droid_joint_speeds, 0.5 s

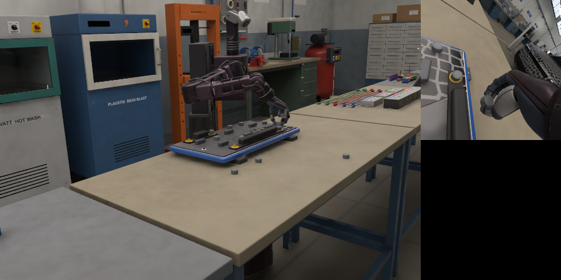R joints 109 122 -101 128 91 -63 -11, 288 -400 102, 1 -1 -100, 96 29 1, 17, tips 13 22 104, 20 51 105, 5 53 105, -8 34 52, -18 34 47. Torso joints 628. Base. Camera 310 -2027 468, -18 95 -26, 98 18 -3

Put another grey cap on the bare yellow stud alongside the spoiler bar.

[-0.31, 0.62, 0.18, 0.30, 0.45, -0.04, -0.79, 0.97, 0.000, 0.000, 0.000, 0.000, 0.000, 0.000, 0.000, 0.000, 0.000, 0.000, 0.000, 0.000, 0.000, 0.000, 0.000, -0.001, 0.000, 0.000, 0.000]
